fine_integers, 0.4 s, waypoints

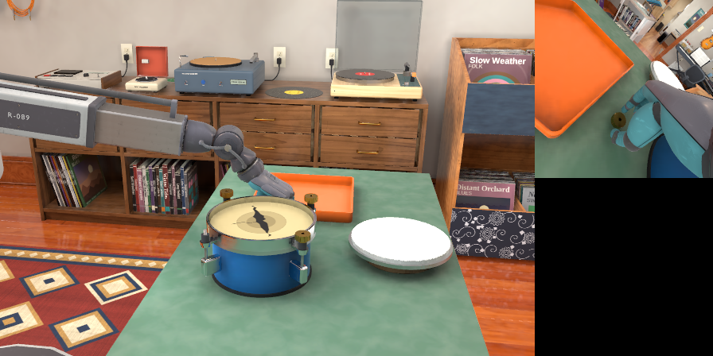R 781 -162 23, 0 1 -100, 97 -26 -1, 18, tips 15 21 122, 15 74 123, 6 36 87, -8 32 78, -18 32 70. Base. Camera 443 -1351 592, 24 91 -35, 97 -25 0
78057,-16190,2270,-24877,-19070,1,1832,1531,2148,12226,1492,7352,12324,606,3610,8672,-828,3176,7791,-1818,3221,7027,0,0,0

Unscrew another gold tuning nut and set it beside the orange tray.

76247,-17034,10074,-28289,-13644,49,1695,1522,2231,12226,1486,7182,12326,605,3593,8657,-853,3133,7711,-1777,3259,7045,-2,6,0
